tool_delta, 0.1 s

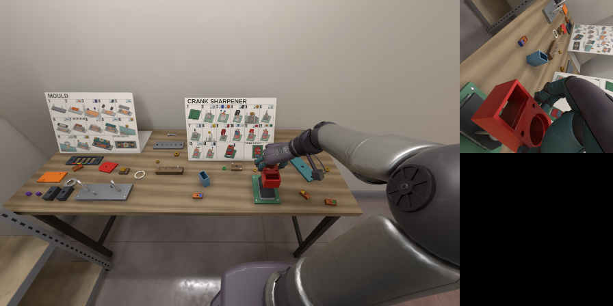R 151 498 422, -1 94 34, -100 0 -1, 53, tips 15 11 124, 23 79 125, 6 79 125, -10 42 56, -22 41 51. Base. Head 0 45. Camera 1417, 0 71 71, 100 0 0

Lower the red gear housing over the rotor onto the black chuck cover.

R501500504500500500485t501523496i499489498m500488497r500500501l500500500
